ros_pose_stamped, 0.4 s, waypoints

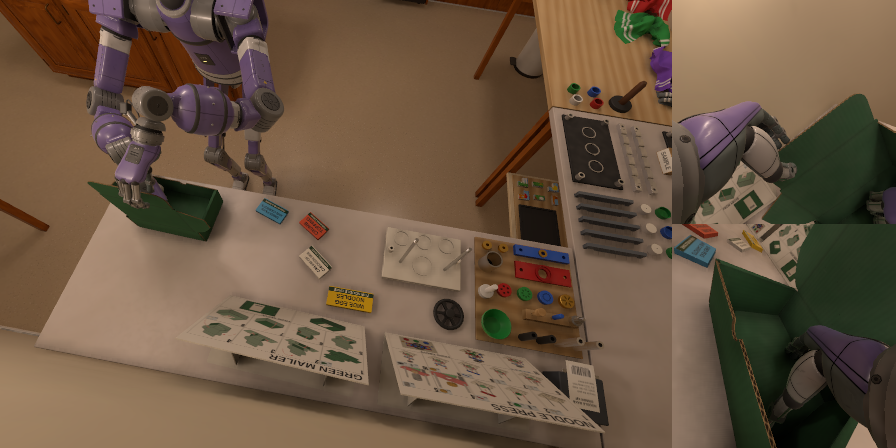R 581 10 836, 4 2 -100, 76 65 4, 96, tips 15 -10 124, 21 106 124, 5 101 126, -13 106 121. L 667 97 1111, 26 -4 -96, -95 17 -26, 32, tips 15 -24 124, 21 -71 126, 4 -71 126, -13 -71 122. Base. Camera 987 593 1826, -42 -2 -91, -16 99 5
right_pose: {position: {x: 0.5811, y: 0.0097, z: 0.8356}, orientation: {x: 0.419, y: 0.908, z: 0.015, w: 0.013}}
right_gripper: {position: 0.0960}
right_thumb: {thumb_x: 0.0150, thumb_y: -0.0102, thumb_z: 0.1236}
right_index: {index_x: 0.0209, index_y: 0.1061, index_z: 0.1240}
right_middle: {middle_x: 0.0046, middle_y: 0.1012, middle_z: 0.1260}
right_ring: {ring_x: -0.0126, ring_y: 0.1064, ring_z: 0.1212}
left_pose: {position: {x: 0.6666, y: 0.0968, z: 1.1113}, orientation: {x: -0.638, y: 0.759, z: -0.101, w: 0.086}}
left_gripper: {position: 0.0322}
left_thumb: {thumb_x: 0.0148, thumb_y: -0.0235, thumb_z: 0.1241}
left_index: {index_x: 0.0212, index_y: -0.0706, index_z: 0.1257}
left_middle: {middle_x: 0.0040, middle_y: -0.0708, middle_z: 0.1258}
left_ring: {ring_x: -0.0129, ring_y: -0.0710, ring_z: 0.1219}
base: {forward: 0.0000, left: 0.0000, turn_left: 0.000}

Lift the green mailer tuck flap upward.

right_pose: {position: {x: 0.5801, y: 0.0067, z: 0.8200}, orientation: {x: 0.423, y: 0.906, z: 0.002, w: 0.004}}
right_gripper: {position: 0.0954}
right_thumb: {thumb_x: 0.0170, thumb_y: -0.0022, thumb_z: 0.1256}
right_index: {index_x: 0.0209, index_y: 0.1057, index_z: 0.1245}
right_middle: {middle_x: 0.0013, middle_y: 0.1098, middle_z: 0.1256}
right_ring: {ring_x: -0.0129, ring_y: 0.1057, ring_z: 0.1212}
left_pose: {position: {x: 0.6692, y: 0.0970, z: 1.1092}, orientation: {x: -0.638, y: 0.759, z: -0.100, w: 0.084}}
left_gripper: {position: 0.0298}
left_thumb: {thumb_x: 0.0149, thumb_y: -0.0241, thumb_z: 0.1243}
left_index: {index_x: 0.0212, index_y: -0.0676, index_z: 0.1247}
left_middle: {middle_x: 0.0040, middle_y: -0.0678, middle_z: 0.1248}
left_ring: {ring_x: -0.0129, ring_y: -0.0690, ring_z: 0.1219}
base: {forward: 0.0001, left: 0.0000, turn_left: 0.000}
